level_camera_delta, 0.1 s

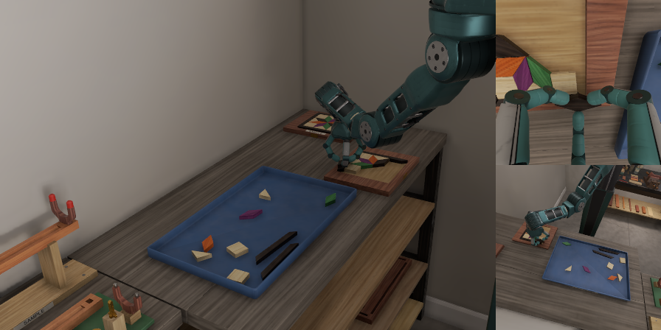R 264 749 1544, -5 100 -2, -92 -5 -40, 30, tips 0 -24 136, 20 12 136, -20 12 136. Base. Camera 791, -2 43 90, 100 5 0

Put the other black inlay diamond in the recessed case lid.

R541501498500526496497t500500500i499499499m502498498 B500500500
